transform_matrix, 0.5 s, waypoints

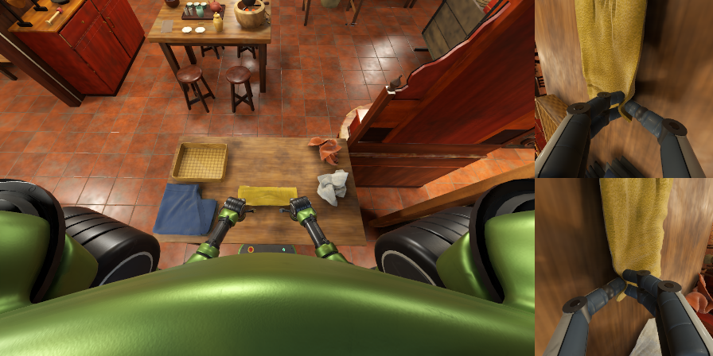R 369 -145 832, 58 0 -81, 81 1 58, 0, tips 0 -7 143, 12 7 145, -12 6 146. L 367 141 832, 59 0 -81, -81 0 -59, 0, tips 0 9 144, 12 -7 146, -12 -7 145. Base. Head 0 66. Camera 90 0 1813, 41 0 -91, 0 -100 0
right matrix: -0.008 0.812 0.583 0.369 1.000 0.011 -0.001 -0.145 -0.007 0.583 -0.812 0.832; gripper: 0.000; thumb: 0.000 -0.007 0.143; index: 0.012 0.007 0.145; middle: -0.012 0.006 0.146
left matrix: 0.003 -0.809 0.588 0.367 -1.000 -0.004 0.001 0.141 0.002 -0.588 -0.809 0.832; gripper: 0.000; thumb: 0.000 0.009 0.144; index: 0.012 -0.007 0.146; middle: -0.012 -0.007 0.145
base: 0.000 0.000 0.000
head: 0.000 1.149

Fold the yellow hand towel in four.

right matrix: -0.009 0.813 0.582 0.367 1.000 0.011 0.000 -0.145 -0.007 0.582 -0.813 0.832; thumb: 0.000 0.010 0.133; index: 0.012 -0.006 0.138; middle: -0.012 -0.007 0.139
left matrix: 0.003 -0.815 0.580 0.366 -1.000 -0.004 0.000 0.140 0.002 -0.580 -0.815 0.833; thumb: 0.000 -0.009 0.134; index: 0.012 0.008 0.138; middle: -0.012 0.004 0.139
head: 0.002 1.149
